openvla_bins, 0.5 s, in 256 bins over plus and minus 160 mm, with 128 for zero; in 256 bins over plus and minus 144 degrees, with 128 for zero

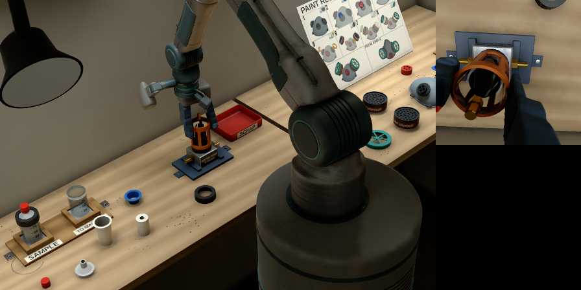R -74 -35 2000, 5 80 60, -90 30 -33, 58. Base. Camera 1279, -6 -80 -60

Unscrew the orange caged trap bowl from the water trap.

147 133 119 125 87 96 130 128 128 128
